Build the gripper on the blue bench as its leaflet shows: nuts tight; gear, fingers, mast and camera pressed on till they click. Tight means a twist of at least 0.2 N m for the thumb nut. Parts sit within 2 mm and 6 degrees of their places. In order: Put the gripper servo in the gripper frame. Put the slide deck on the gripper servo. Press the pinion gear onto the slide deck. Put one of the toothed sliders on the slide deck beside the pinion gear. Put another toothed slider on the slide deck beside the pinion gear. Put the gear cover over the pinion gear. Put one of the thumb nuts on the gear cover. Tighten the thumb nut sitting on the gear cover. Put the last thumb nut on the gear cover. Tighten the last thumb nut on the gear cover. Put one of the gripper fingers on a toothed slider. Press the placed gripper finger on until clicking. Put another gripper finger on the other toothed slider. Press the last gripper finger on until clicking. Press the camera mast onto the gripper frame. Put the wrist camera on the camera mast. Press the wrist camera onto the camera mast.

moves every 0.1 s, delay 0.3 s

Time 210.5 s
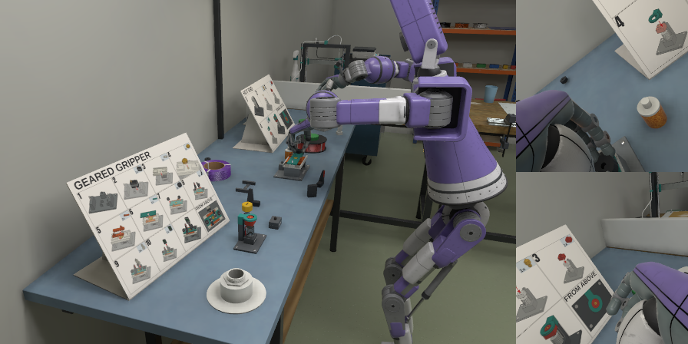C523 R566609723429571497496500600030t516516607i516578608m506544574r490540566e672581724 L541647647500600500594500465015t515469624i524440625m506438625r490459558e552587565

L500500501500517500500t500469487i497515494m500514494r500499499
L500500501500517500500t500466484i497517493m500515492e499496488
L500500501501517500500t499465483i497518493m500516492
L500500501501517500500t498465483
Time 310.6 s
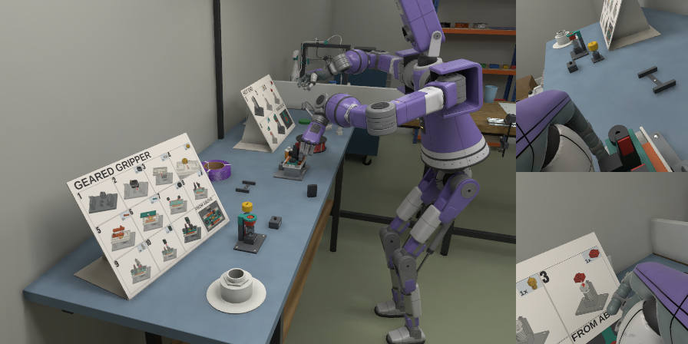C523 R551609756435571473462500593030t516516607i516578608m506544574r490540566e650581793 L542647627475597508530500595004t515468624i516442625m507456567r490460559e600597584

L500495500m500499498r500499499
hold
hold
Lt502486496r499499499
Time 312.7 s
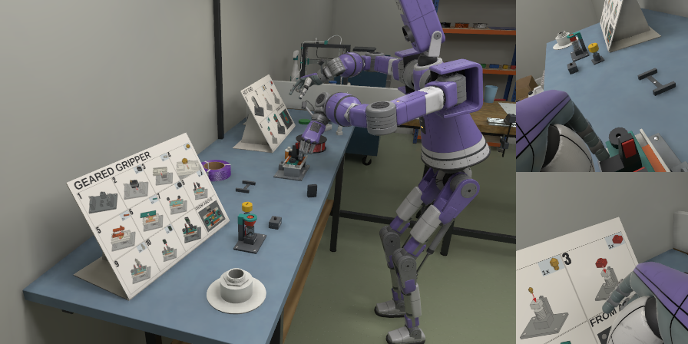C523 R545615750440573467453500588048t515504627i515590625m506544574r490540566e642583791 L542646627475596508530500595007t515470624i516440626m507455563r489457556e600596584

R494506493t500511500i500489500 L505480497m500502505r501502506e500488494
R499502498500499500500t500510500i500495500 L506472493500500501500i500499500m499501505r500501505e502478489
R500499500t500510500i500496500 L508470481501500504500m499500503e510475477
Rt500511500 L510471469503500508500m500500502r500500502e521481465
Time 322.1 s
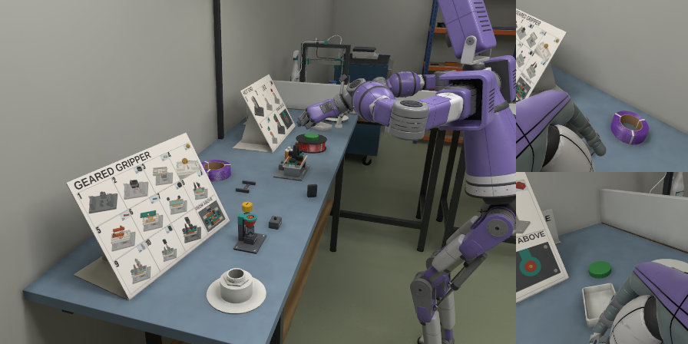C523 R601638751444581482469500595000t515540624i517556625m507544563r490542556e711594732 L542609613463571560585500552016t514475624i515431625m506456574r490460566e601581525

R474479458500489500500
R477481463500490500500
R481485470500492500500e481491496
R488491481500495500500
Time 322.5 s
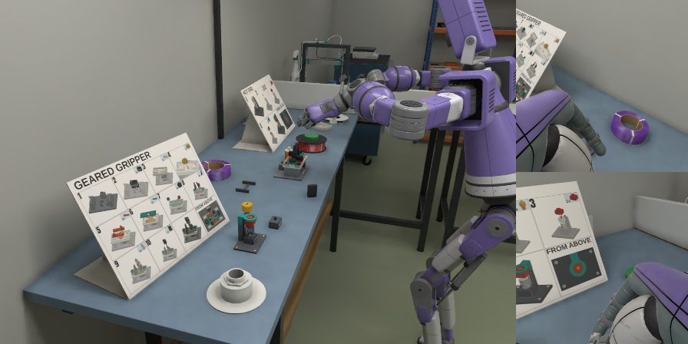C523 R592629736447581474456500590000t515540624i517556625m507545563r490543555e703591731 L542609613463571560585500552016t514475624i515431625m506456574r490460566e601581525

R494495491
hold
hold
R500500500
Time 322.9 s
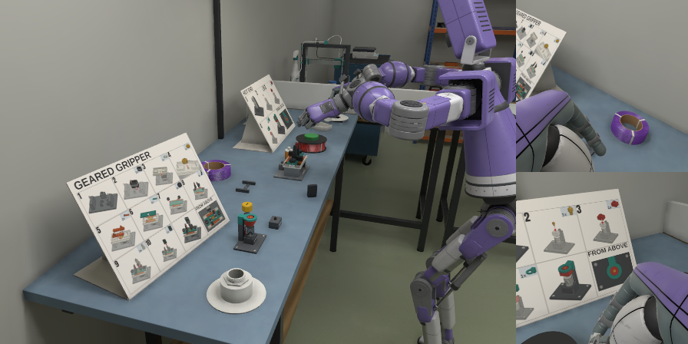C523 R583622721451581468445500583000t515540624i517556625m507545563r490543555e695588729 L542609613463571560585500552016t514475624i515431625m506456574r490460566e601581525

B501500501
B503500509
B508502524
B514503541
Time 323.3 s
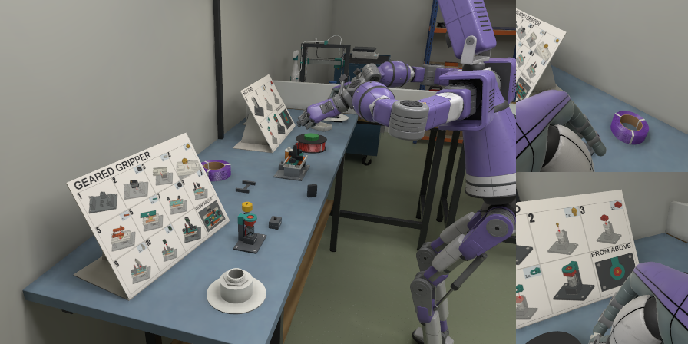C523 R582621720451581467444500583000t515540624i517556625m507545563r490543555e694587729 L542609613463571560585500552016t514475624i515431625m506456574r490460566e601581525

B519504555
Rt503511496 B521505563
B523506568
B522506567
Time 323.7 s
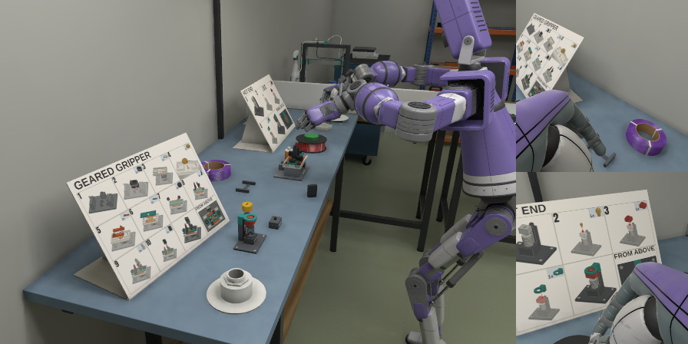C523 R569621711454581463437500578000t515540624i517556625m507545563r490543555e683587730 L539609602458571557580501560016t514475624i515431625m506456574r490460566e604581520

B520505559
B516504546
B510502530
B504501514
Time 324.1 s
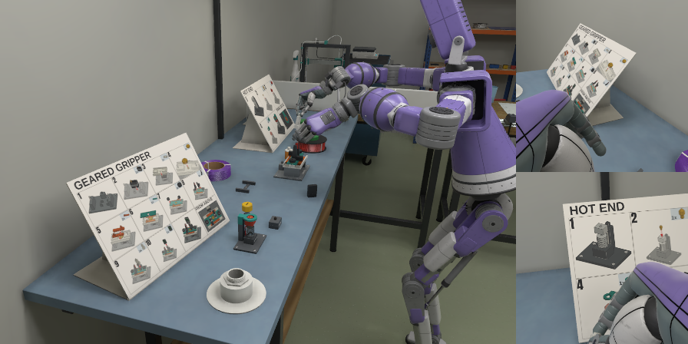C523 R542622688463581455423500564000t516540624i517556625m507545563r490543555e651587729 L534610574447571547567500574016t514475624i515431625m506456574r490460566e614581508

hold
R502499500
hold
hold
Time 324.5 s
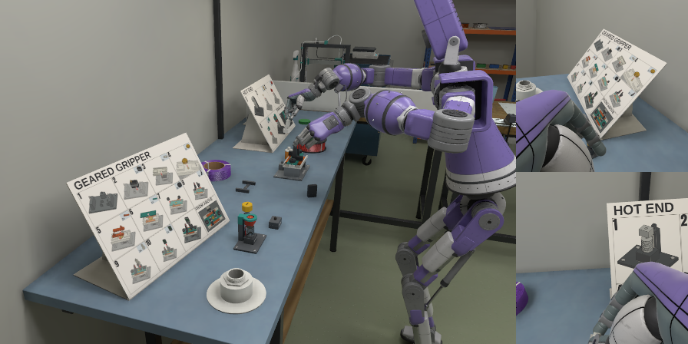C523 R533622677466581452418500558000t516540624i517556625m507545563r490543555e635587725 L534610563444571543561500579016t514475624i515431625m506456574r490460566e620581502

hold
hold
hold
R498502491500498500500
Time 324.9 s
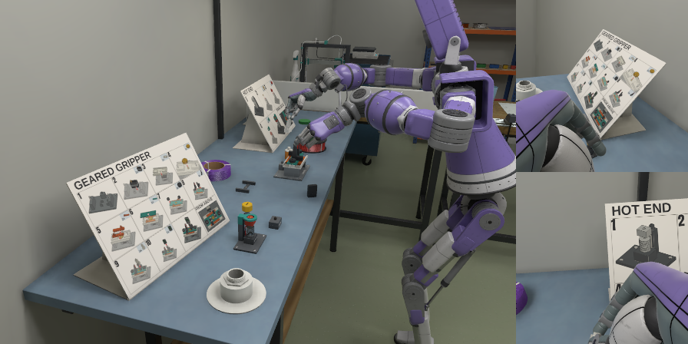C523 R534621678466581452419500558000t516540624i517556625m507545563r490543555e635587726 L534610564444571543561500579016t514475624i515431625m506456574r490460566e620581502

R496504480500495500500
R492507466500492500500
R490510454500490500500
R488512448500488500500
R488512446500487500500
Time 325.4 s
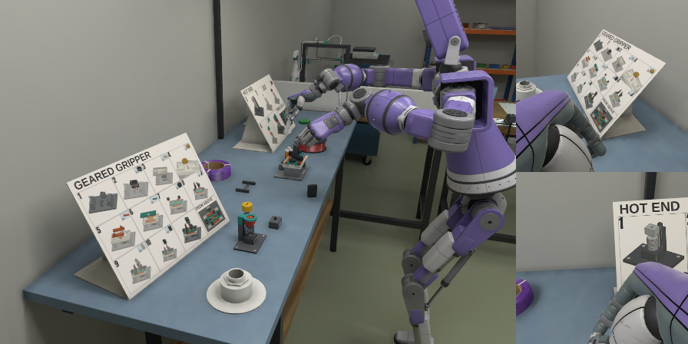C523 R533622674468581451417500555000t516540624i517556625m507545563r490543555e633588724 L534609564444571543561500579016t514475624i515431625m506456574r490460566e620581502

R489512451500489500500
R491514458500491500500
R495517473500494501500
R498519486500496501500
